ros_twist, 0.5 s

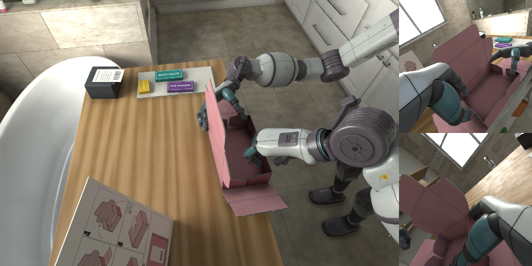R 752 -115 64, -6 98 -16, 100 5 -7, 116, tips 25 -11 153, 30 125 155, 6 125 154. L 686 108 168, -5 -15 -99, -92 38 -1, 30, tips 21 -34 154, 30 -85 155, 6 -82 154. Base. Camera 897 404 723, -7 -59 -81, -99 14 -2

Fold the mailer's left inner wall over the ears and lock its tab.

right_twist: {linear: {x: 0.000, y: 0.000, z: 0.000}, angular: {x: 0.00, y: 0.00, z: 0.00}}
right_gripper: {position: 0.114}
right_thumb: {thumb_x: 0.012, thumb_y: 0.002, thumb_z: 0.003}
right_index: {index_x: 0.000, index_y: 0.000, index_z: 0.000}
right_middle: {middle_x: 0.000, middle_y: 0.000, middle_z: 0.000}
left_twist: {linear: {x: 0.013, y: 0.133, z: 0.003}, angular: {x: -0.28, y: -0.33, z: -0.52}}
left_gripper: {position: 0.027}
left_thumb: {thumb_x: 0.001, thumb_y: 0.001, thumb_z: 0.000}
left_index: {index_x: 0.000, index_y: 0.007, index_z: -0.001}
left_middle: {middle_x: 0.000, middle_y: 0.001, middle_z: 0.001}
cmd_vel: {linear: {x: 0.000, y: 0.000}, angular: {z: 0.000}}
